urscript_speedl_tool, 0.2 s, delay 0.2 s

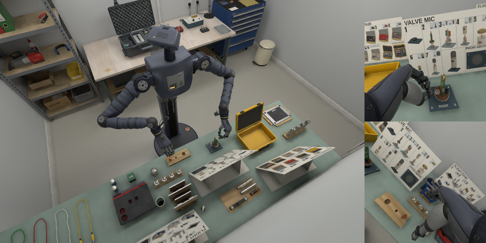R -130 1114 561, 0 100 1, 66 0 -75, 96, tips 15 -12 123, 21 106 124, 4 106 125, -13 107 122, -28 104 102. L 267 1232 710, -36 87 -32, -64 2 77, 11, tips 16 -33 124, 24 -60 125, 5 -59 125, -10 -43 56, -22 -41 51. Base. Camera 2153, -2 82 57, 100 3 0

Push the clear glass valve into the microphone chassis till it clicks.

speedl(in_tool([0.000, 0.000, 0.000, 0.00, 0.00, 0.00]), a=5) # right
rq_move(0) # right
set_thumb([0.000, 0.000, 0.000]) # right
set_index([0.000, 0.000, 0.000]) # right
set_middle([0.000, 0.000, 0.000]) # right
set_ring([0.000, 0.000, 0.000]) # right
set_little([0.000, 0.000, 0.000]) # right
speedl(in_tool([0.014, 0.001, 0.020, 0.21, -0.23, 0.08]), a=5) # left
rq_move(255) # left
set_thumb([0.000, 0.000, 0.000]) # left
set_index([0.000, 0.000, 0.000]) # left
set_middle([0.000, 0.000, 0.000]) # left
set_ring([0.000, 0.000, 0.000]) # left
set_little([0.000, 0.000, 0.000]) # left
set_base([0.000, 0.000, 0.00])
